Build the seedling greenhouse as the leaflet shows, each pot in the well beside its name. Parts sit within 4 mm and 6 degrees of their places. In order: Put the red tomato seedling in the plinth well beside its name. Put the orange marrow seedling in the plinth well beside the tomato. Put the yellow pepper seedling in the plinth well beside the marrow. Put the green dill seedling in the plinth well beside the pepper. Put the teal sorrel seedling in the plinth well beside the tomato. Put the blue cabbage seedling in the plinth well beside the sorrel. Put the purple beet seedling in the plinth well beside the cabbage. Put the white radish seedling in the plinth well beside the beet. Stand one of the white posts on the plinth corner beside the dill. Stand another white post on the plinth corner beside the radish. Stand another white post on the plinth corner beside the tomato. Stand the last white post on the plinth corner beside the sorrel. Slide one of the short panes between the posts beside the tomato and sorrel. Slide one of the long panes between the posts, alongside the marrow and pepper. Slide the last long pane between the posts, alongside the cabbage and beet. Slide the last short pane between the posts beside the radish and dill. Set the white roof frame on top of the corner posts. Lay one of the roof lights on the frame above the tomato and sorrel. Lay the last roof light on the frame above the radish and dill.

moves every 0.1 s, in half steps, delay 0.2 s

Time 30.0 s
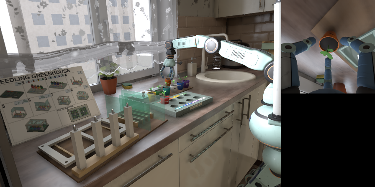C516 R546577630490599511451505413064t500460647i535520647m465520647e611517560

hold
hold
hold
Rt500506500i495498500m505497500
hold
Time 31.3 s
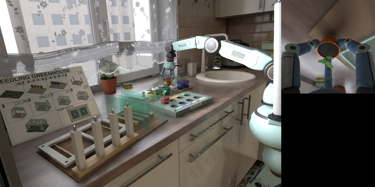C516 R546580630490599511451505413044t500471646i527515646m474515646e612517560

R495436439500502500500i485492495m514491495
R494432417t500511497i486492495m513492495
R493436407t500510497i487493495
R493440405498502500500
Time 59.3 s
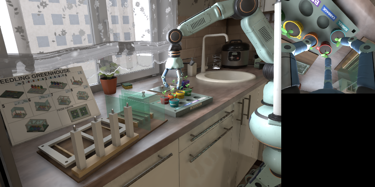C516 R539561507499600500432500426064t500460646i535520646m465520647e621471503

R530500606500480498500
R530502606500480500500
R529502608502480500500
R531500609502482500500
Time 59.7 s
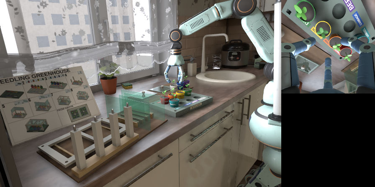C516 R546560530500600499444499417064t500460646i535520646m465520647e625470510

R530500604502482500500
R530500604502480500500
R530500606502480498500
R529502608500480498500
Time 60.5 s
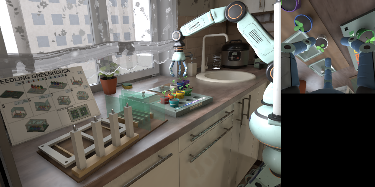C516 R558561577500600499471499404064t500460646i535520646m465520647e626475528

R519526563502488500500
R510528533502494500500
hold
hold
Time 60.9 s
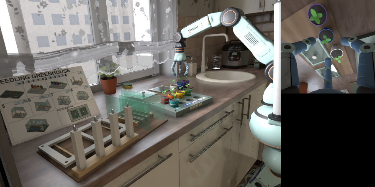C516 R563564594500600499481499402064t500460646i535520646m465520647e625480537

hold
hold
R500522500
R500544500
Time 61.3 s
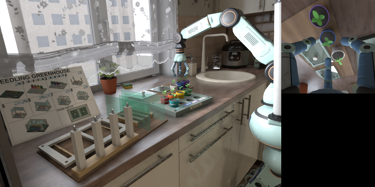C516 R563565594500600500481500402064t500460646i535520646m465520647e625481538

R500554500
R500552500
R502546500
R502534500
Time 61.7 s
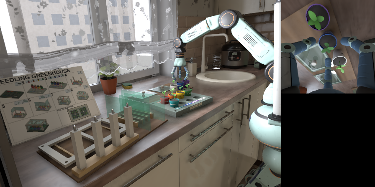C516 R563574594500600500481500402064t500460646i535520646m465520647e624482539

R500520500
hold
hold
hold
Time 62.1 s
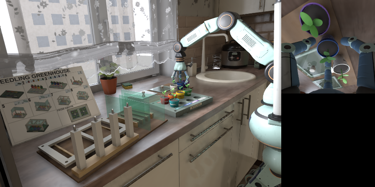C516 R563580595500600500481500402064t500460646i535520646m465520647e622484541

Rt500509500i492495500m504497500
hold
Rt500504500i496498500m504498500
Rt500503500i497498500m505498500
Rm504498500
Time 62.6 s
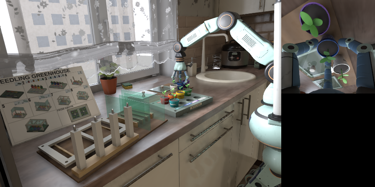C516 R563580595500600500481500402052t500468646i529517646m468518647e622484541

Rt500504499i494496498m506496498
Rt500515495i480488492m520488492
Rt500525489i469482483m531482483
R500488500
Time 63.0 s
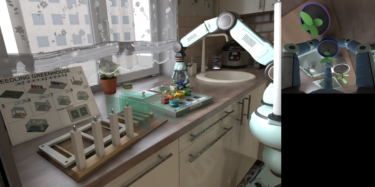C516 R563580595500600500481500402047t500469646i527515646m472516646e622484541

R500468500t500521491i474486486m526486486
R502446486t500518493i476487489m524487489
R504428464500504500500t500517494i478488490m522488490
R507418444500508500500t500516494i479489490m521489491
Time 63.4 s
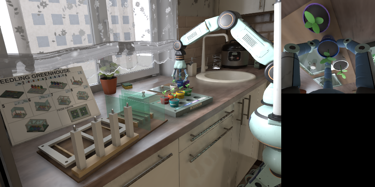C516 R563576594500600500481500402044t500470645i526515646m473515646e623483540

R507418428500510500500i479489491m520489492
R504432416498510500500t500515495i480489492m519489492
R502446403498512498500m519490492
R500460397498514498500t500514495i481490492
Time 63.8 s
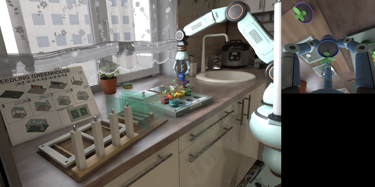C516 R565559581499600501475500403045t500470646i526515646m473515646e629474531

R497466391498514500500m518490493
R491476392498514500500
R485486391498514500500t500513495i482491492m517491493
R479494391498516500500
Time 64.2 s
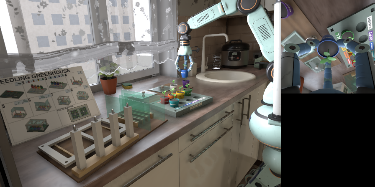C516 R565550559499600501466500406045t500470646i526515646m473515646e637466518

R477498390500516500500i483491493
R471500390500514500500
R467500391498514500500
R466518401498514500500i482490492m518491493
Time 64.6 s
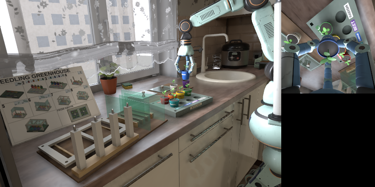C516 R561549535499600501455501411045t500470646i526515646m473515646e640463510

R464546413498512502500
R467570425498510502500
R470584434498510500500
R477582453498508500500
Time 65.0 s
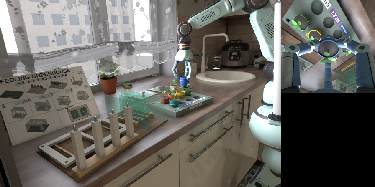C516 R553555514499600501447500415045t500470646i526515646m473516646e636464505

R489572476
R497550492
hold
R500504500
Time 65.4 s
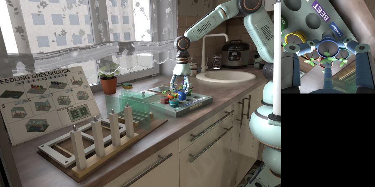C516 R549572506500600500443500418045t500470646i526515646m473516646e626468504

R500500500500500502500
R500500500
hold
R500506502500500498500
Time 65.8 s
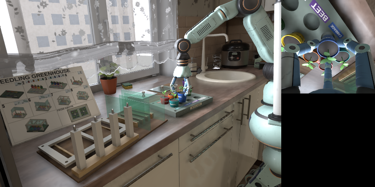C516 R549573506499600500443499418045t500470646i526515646m473516646e625469504

R500520502500500496500
R500530500
R500532500
R502524500
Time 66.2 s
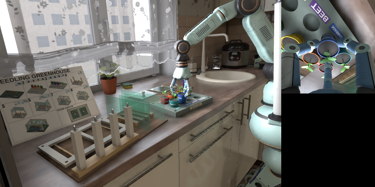C516 R549576506501600500443500418045t500470646i526515646m473516646e624470504

hold
hold
hold
Rt500507498i490495497m510495497
Rt500501500i499500500m501500500
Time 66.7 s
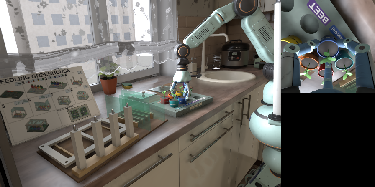C516 R549580506500600500443500418046t500470646i526515646m472516646e622471504

Rt500498500i502501500m498501500
Rt500496500i503502500m497502500
Rt500492500i507504500m494503500
Rm494504500
Rm496502500
Rm499501500
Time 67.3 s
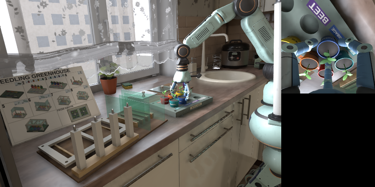C516 R549580506501600500443501418057t500464646i531518646m468518646e622471504

R498490500t500499500
R498472500
R500458500
R500456500
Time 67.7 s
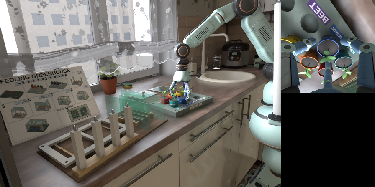C516 R549578506501600500443500418063t500461646i534520646m465520646e622471504

R502448502500500498500
R501434506
R508440533
R519464573
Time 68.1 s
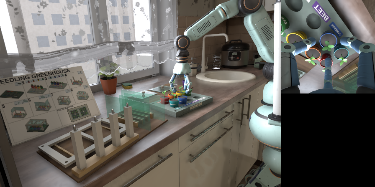C516 R550567506501600500443501418063t500460646i534520646m465520646e626468503

R526486600
R529496608
R530500604
R530502604502500500500
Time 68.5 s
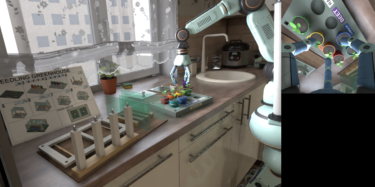C516 R554560523501600500443501418063t500460646i534520646m466520646e632466507

R530502606
R530502606
R529502608500500500500
R530502606
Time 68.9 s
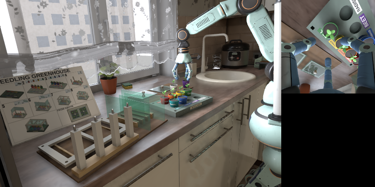C516 R560560546501600500443500418063t500460646i534520646m465520646e634466514

R529500608
R529502608
R530502606
R530502606502500500500
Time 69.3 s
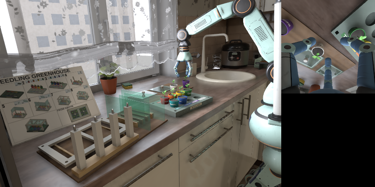C516 R566560570500600499443500418063t500460646i534520646m465520646e633469522

R530502604
R530502604
R525510592
R517526562
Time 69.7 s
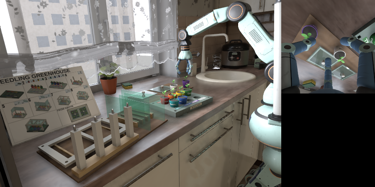C516 R573561593500600500443500418063t500460646i534520646m466520646e632474533

R508528533
hold
hold
R500500498
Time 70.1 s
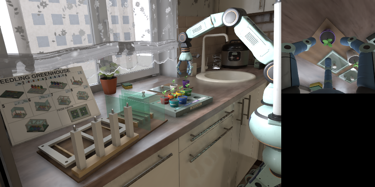C516 R576565605501600500443500418063t500460646i534520646m466520646e630480542

hold
R500512500500500502500
R500532500
R500548500
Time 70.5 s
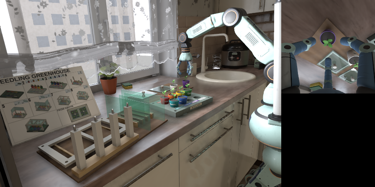C516 R576565605500600500443500418063t500460646i534520646m465520646e630480542

R500554500
R500548500
R502540500
R500526500
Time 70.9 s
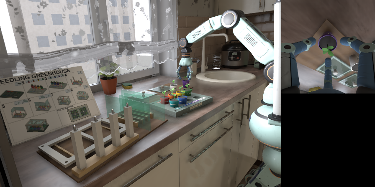C516 R576576605500600500443500418063t500460646i534520646m465520646e629482543

R500512500
hold
hold
Rt500505500i496498500m505497500
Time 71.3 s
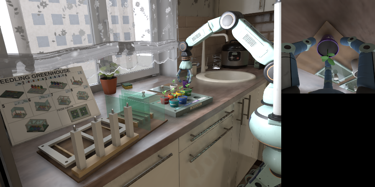C516 R576580605500600500443500418063t500460646i534520646m466520646e628484545

Rt500509500m508495500
Rt500504500m504498500
Rt500504500i496498500m504498500
hold
Ri497498500
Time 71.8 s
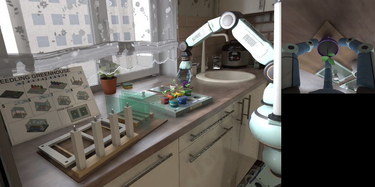C516 R576580605500600500443500418052t500467646i531518646m471517646e628483545

Rt500504499i494497498m506496498
Rt500516495i480489492m520488491
Rt500526489i469482483m532481482
Rt500526488i469482482m533481481
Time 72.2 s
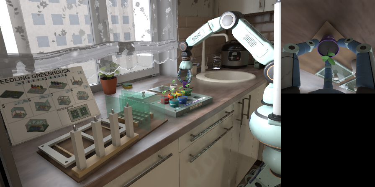C516 R576580605500600500443500418047t500469646i528516646m473516646e628483545

R500496500t500523490i472484485m529483484
R500478500t500520491i474486487m526485486
R499458494t500518493i476487489m524486488
R496440469500502500500t500517493i478487490m523487489
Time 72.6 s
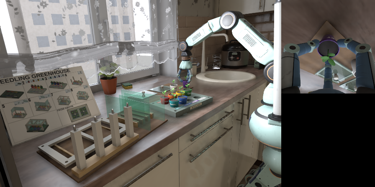C516 R576579605500600500443500418044t500471646i527515645m474515645e628483545

R491432444m522487490
R487430424t500516494i479488491
R484434414500502500500i479489491m521488491
R485442408498504500500
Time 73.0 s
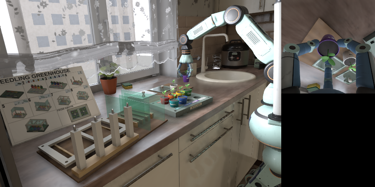C516 R575566597499600501442500418045t500470646i527515645m474515645e631477538

R483450403
R484454401498502500500m521488490
R484456399
R484462397498502500500
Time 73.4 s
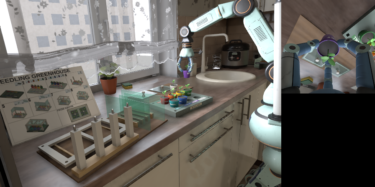C516 R571554576499600500441500419045t500470646i527515645m474515646e636469525

R482470397498504500500
R481478393
R481488391498502500500
R483500393498502500500
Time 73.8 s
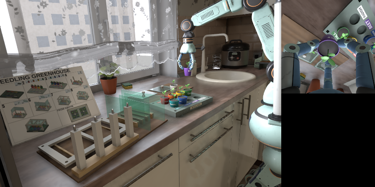C516 R568547553499600501439500421045t500470646i527515645m474515646e642463515

R482516395498504500500
R485544408
R487570422
R488584434498502500500
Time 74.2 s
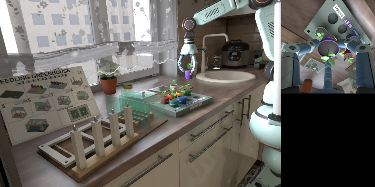C516 R565549530499600500437500422045t500470646i527515645m474515646e644461508

R491588442
R494578463
R499562488500500502500
R500534500t500515494i480489491
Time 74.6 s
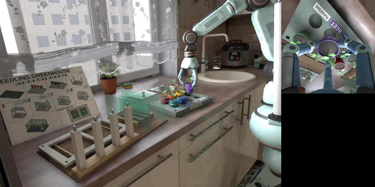C516 R562567517500600500437500423045t500470646i527516645m474515646e639463506

hold
hold
R500510500
R500520502500500498500t500516494i479488491m522488490
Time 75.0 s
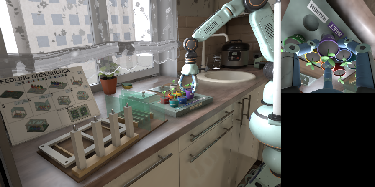C516 R562573516499600500437499423045t500470646i527515645m474515646e635464506

R500522502
R500522500
R500522500
R500518500
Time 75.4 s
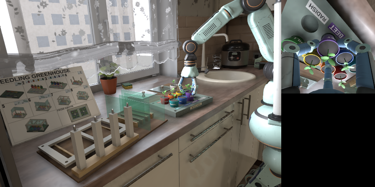C516 R562577516500600500437500423045t500470646i527515645m474515646e633465507

R500512500
hold
R500502500
hold
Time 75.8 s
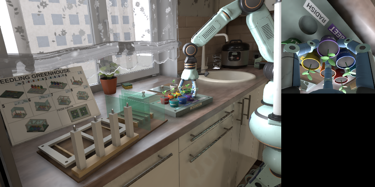C516 R562580516500600500437500423045t500470646i527515645m474515646e631466507

Rt500512496i484491494m516491494
Rt500504499i494497499m506497499
Rt500499500i501500500m499500500
Rt500497500i503501500m497501500
Rt500495500i504502500m496502500
Rt500492500i506504500m493504500
hold
Rt500496501
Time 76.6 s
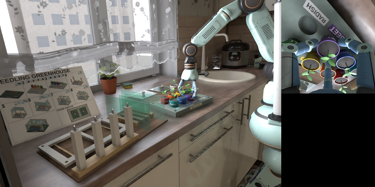C516 R562580516500600500437500423053t500465646i530517646m470517646e631466507

R500496500i501501501
R500482500
R500466500
R500458500
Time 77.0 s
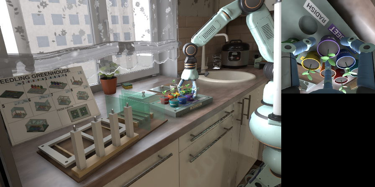C516 R562579516500600500437500423064t500460647i535520646m465520646e631466507

R500454500
R498446502
R497438510
R491452543
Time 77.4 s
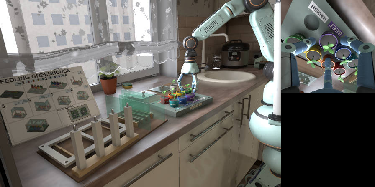C516 R562570516500600500437500423064t500460647i534520647m465520646e635464506

R483470578
R478490598
R478500602
R479504604
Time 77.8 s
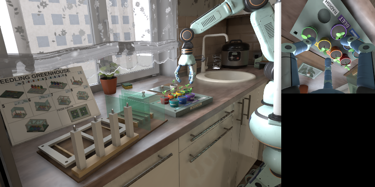C516 R559560528500600500437500423064t500460647i534520647m465520646e637464508

R479506604
R477506604
R477508606
R478512602
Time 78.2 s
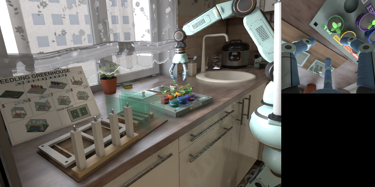C516 R555561551500600500437500423064t500460647i534520647m465520646e630469517

R480516596
R482516580
R487514559
R492508531
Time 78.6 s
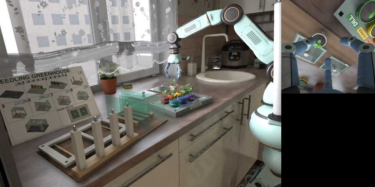C516 R550564572500600499437500423064t500460647i534520647m465520646e621478528

R499502510
hold
hold
R500522498
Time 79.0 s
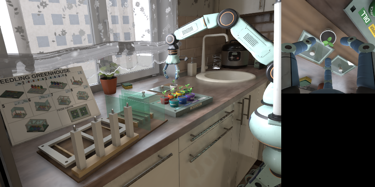C516 R549565578500600500437500423064t500460647i534520647m465520646e618482532

R502544498
R502554500
R502550500
R502546500
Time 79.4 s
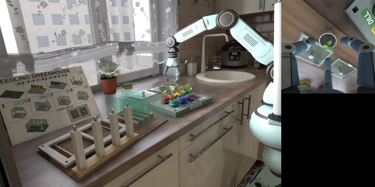C516 R549571578500600500437500423064t500460647i534520647m465520646e618483533

R500534500
R500518500
hold
hold
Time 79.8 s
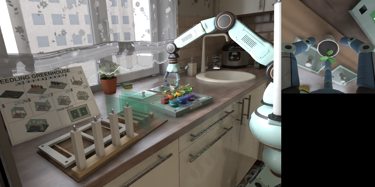C516 R549580578500600500437500423064t500460647i534520647m465520646e616485534

hold
Rt500506500i495497500m509495501
hold
Rt500506500i495497500m504498500
Rt500505500i495497500m503498500
